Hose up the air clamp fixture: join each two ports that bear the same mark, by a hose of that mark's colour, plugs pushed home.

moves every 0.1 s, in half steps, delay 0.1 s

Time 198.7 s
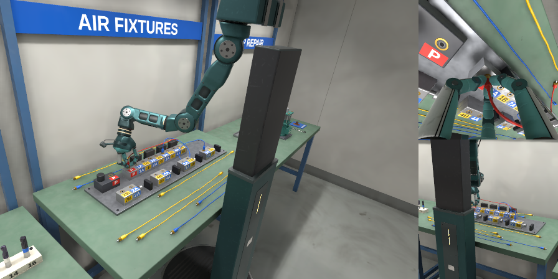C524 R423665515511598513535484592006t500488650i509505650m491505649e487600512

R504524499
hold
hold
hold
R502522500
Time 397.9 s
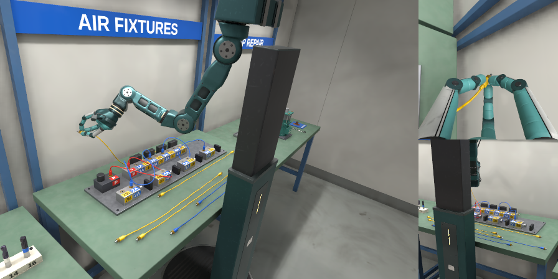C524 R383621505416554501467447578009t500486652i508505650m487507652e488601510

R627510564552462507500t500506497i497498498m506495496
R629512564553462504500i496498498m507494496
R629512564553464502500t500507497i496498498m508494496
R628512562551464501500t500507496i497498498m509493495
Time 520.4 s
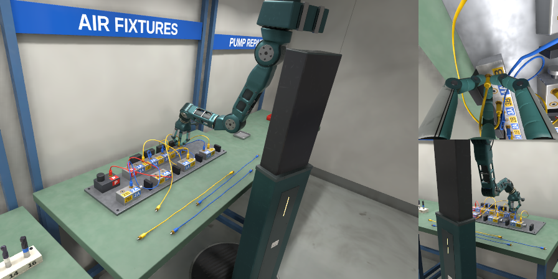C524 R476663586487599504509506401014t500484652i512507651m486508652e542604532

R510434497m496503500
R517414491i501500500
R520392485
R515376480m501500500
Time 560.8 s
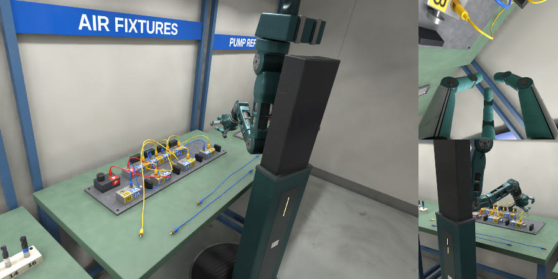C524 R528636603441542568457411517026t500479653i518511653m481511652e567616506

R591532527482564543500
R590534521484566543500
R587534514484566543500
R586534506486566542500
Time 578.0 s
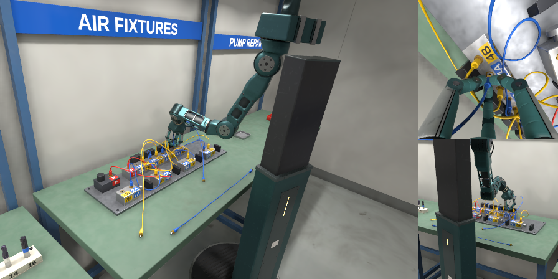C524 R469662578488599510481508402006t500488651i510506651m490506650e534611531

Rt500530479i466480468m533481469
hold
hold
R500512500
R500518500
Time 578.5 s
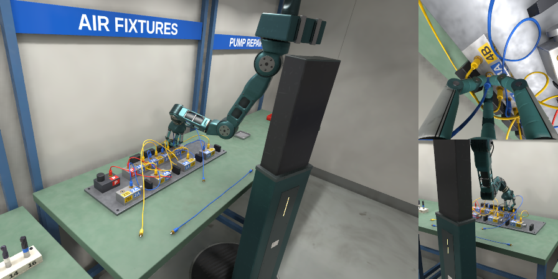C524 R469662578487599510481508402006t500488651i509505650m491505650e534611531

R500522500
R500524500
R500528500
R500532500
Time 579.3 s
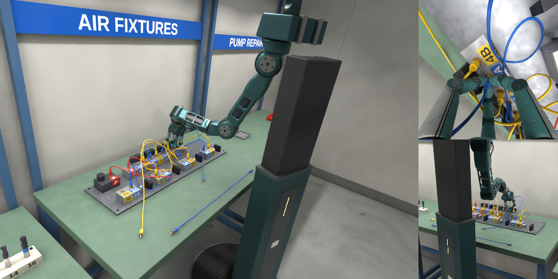C524 R469664578487599511481508402006t500488651i509505650m491505650e534611531

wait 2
R500518500
R500508500
R498502500
R498498500
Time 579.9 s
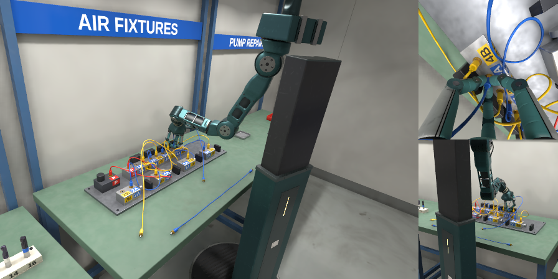C524 R469664578487599511481508402006t500488651i509505650m491505650e534611531

hold
hold
Rt500525484i471483476m528484477
Rt500521487i475485481m524486482
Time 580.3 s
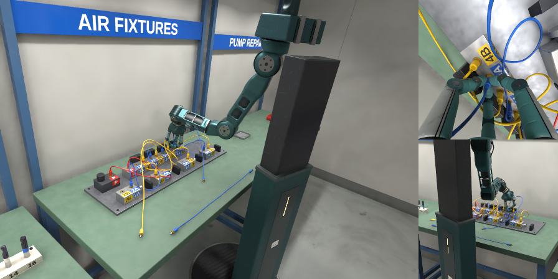C524 R469664578488599510481508402006t500488651i509505650m491505650e534611531

hold
Rt500523486i473484479m526485480
Rt500524485i472484477m527484478
R500500500t500517490i479488485m520488486
R502500500t500504497i494496496m506497496
Rt500495501i505503502m495503502
R502496500t500495501i506503502m494504502
R502482500t500491501i510506502m490506502
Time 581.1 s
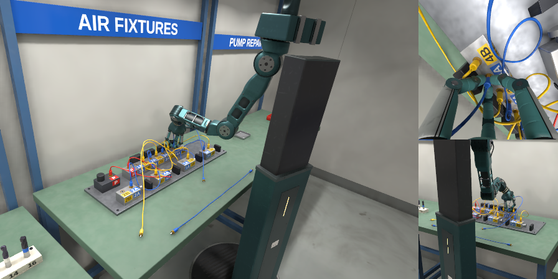C524 R469664578488599510481508402011t500485652i512507651m488507651e535611531

R502462500t500491501i507504501
R507438495i504502500m496502501
R514418488t500498500
R523398478t500502500m501499500
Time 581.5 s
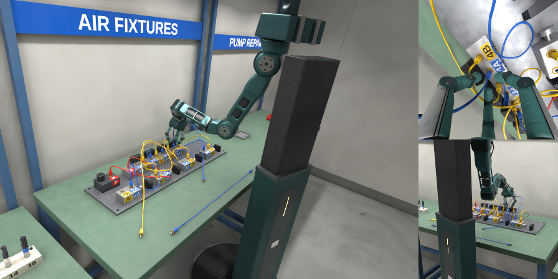C524 R470654577487599510481508402029t500476653i519511653m480511653e535611531

R530384473
R537384476502498500500t500502500
R547400487502492498500
R567450512497482492500
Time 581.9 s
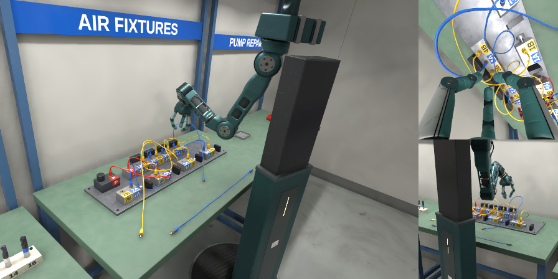C524 R477631572487598511482509402027t500478653i519511652m481511653e534611530

R584500534492476489500
R583526542490478487500
R568530537492482487500
R548526525492488489500
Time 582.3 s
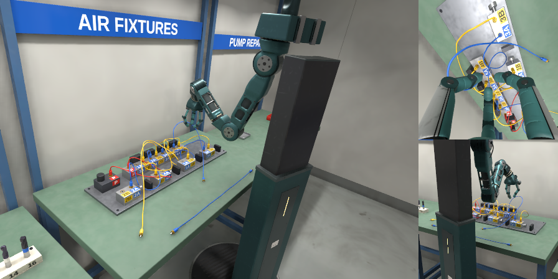C524 R493630578493600504498504400027t500478653i519511652m481511653e541613532

R533520515495492493500
R517510508
hold
hold
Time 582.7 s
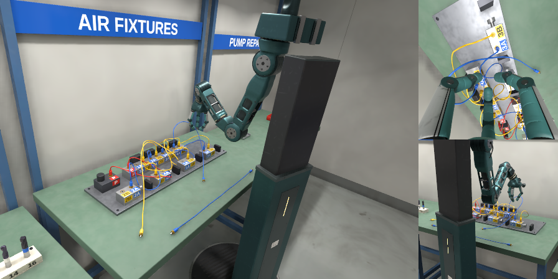C524 R499633581497600501503501400027t500478653i519511652m481511653e545614532

hold
R500496500
R498482500e498482500
R498466500e498464500
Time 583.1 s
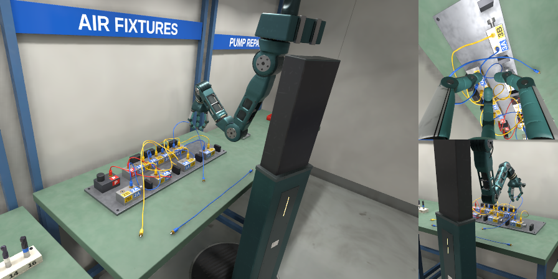C524 R499633581497600501503501400027t500478653i519511652m481511653e545614532

R500456500e500454500
R502460500e502456500
R502472500e502468500
R500488500e500484500
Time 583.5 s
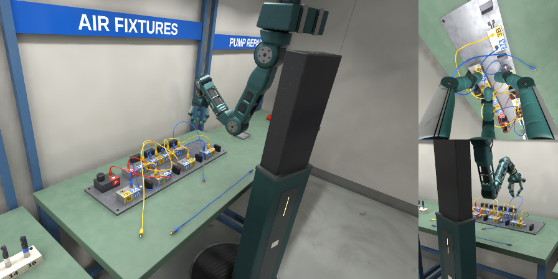C524 R499624581497600501503501400027t500478653i519511652m481511653e545606532

hold
hold
B499500502
B492500510
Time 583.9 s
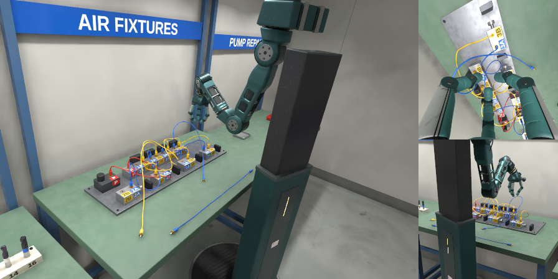C524 R499624581497600501503501400027t500478653i519511652m481511653e546604532

B482500524
R501498496 B470499540
B460498554
R503496490 B451497564
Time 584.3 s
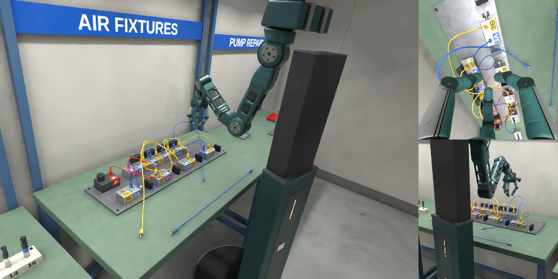C524 R498624569497600500511501401027t500478653i519511652m481511653e548604525

B446497570
R504498497500498500500 B443496574
B442496575
B444496572
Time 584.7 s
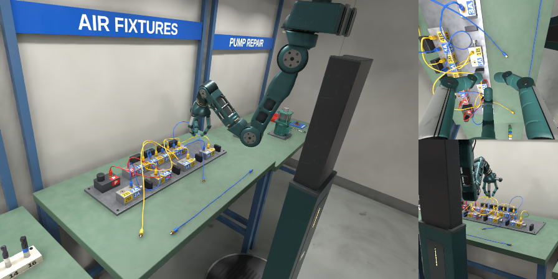C524 R501624533497600500532501405027t500478653i519511652m481511653e558604503

B450497565
B457497557
B466498544
B476499530
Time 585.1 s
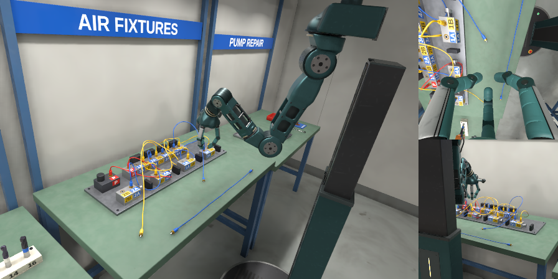C524 R510623503497600500549502413027t500478653i519511652m481511653e572604483

R495502507 B488499514
R495502509 B501499509
R495504507500502498500 B515500516
R492504503 B529500532
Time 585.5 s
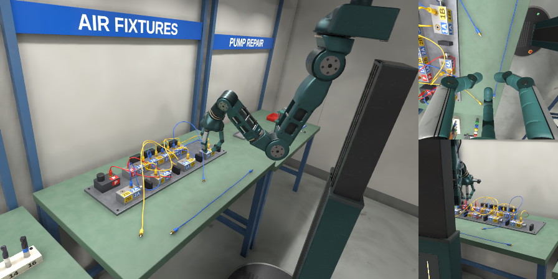C524 R513623497497600500553502415027t500478653i519511652m481511653e577604478

R492504499 B541501549
B551502561
R494502499 B559504571
R496502499500498500500 B564504575
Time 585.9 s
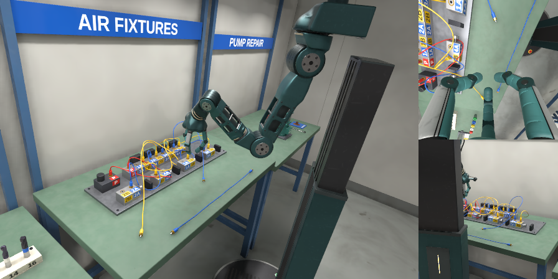C524 R493624489497600499563501423027t500478653i519511652m481511653e562604479

B565505576
R500500498500500500500 B565505574
B561504570
B553503560
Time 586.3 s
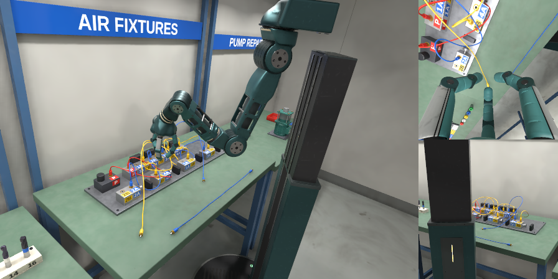C524 R465624471498600499579501439027t500478653i519511652m481511653e535604476

B544503551
B532502537
B519501520
R507496503
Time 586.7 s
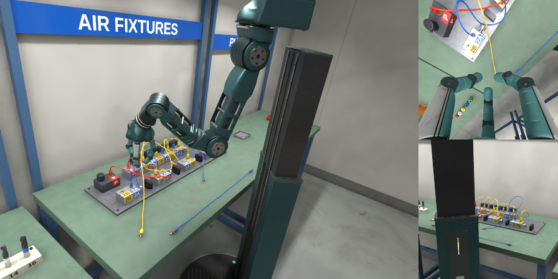C524 R449624456498600499586501450027t500478653i519511652m481511653e517604470

hold
hold
hold
hold
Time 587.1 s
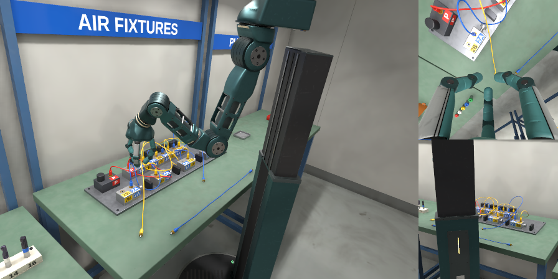C524 R450623457498600498587501450027t500478653i519511652m481511653e516604470

hold
hold
hold
hold
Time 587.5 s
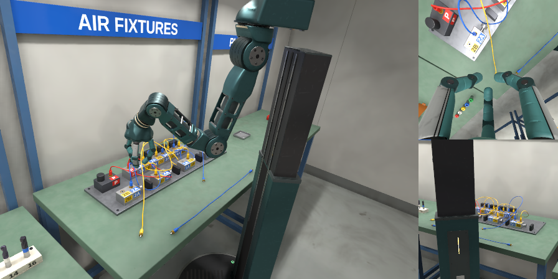C524 R449624456498600498587501450027t500478653i519511652m481511653e516604470

R503498495493508497500
R503500490485518494500
R501518482472532490500
R506540473462544487500
